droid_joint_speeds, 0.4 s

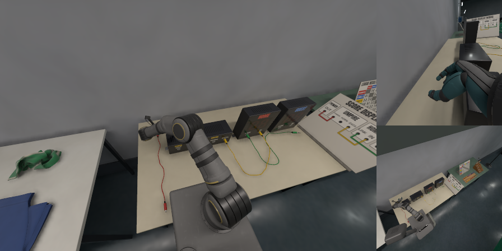R joints -15 56 26 84 88 -76 18, 599 141 135, 79 -6 -60, -8 -100 -1, 18, tips 12 18 104, 13 61 106, 5 36 62. Torso joints 589. Base. Head -14 49. Camera 16 141 758, 64 -16 -76, -24 -97 0

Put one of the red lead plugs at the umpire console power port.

[-0.37, 0.45, -0.03, -0.34, -0.06, -0.15, 0.20, 0.78, 0.000, 0.000, 0.000, 0.000, 0.000, 0.000, 0.000, 0.000, 0.000, 0.000, 0.000, 0.000, 0.000, 0.00, 0.00]
